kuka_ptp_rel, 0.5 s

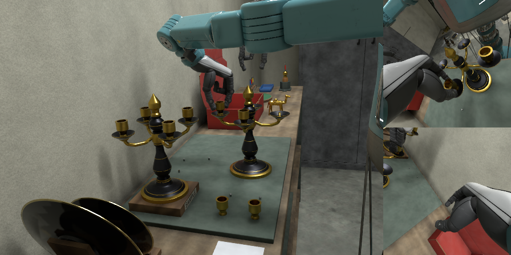R joints 126 75 -114 121 80 -57 31, 471 -303 263, 0 0 -100, 95 32 0, 28, tips 15 17 124, 15 76 125, 6 44 74. L joints 93 -5 -84 32 120 -97 -99, 513 -16 202, -1 0 -100, 73 68 -1, 14, tips 15 -26 124, 15 -64 126, 6 -45 63. Torso joints 318. Camera 288 810 408, 34 -89 -30, -94 -33 -8

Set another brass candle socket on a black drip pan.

R: PTP_REL {A1 0.13, A2 0.16, A3 0.06, A4 -0.01, A5 0.18, A6 -0.09, A7 -0.21}
L: PTP_REL {A1 2.56, A2 20.96, A3 -7.12, A4 40.10, A5 -6.20, A6 35.93, A7 53.27}
L: GRIP(18.7)
L: SET_thumb({thumb_x -0.5, thumb_y 3.9, thumb_z 0.2})
L: SET_index({index_x -0.2, index_y -5.3, index_z -0.5})
SET_torso({t1 -0.9})
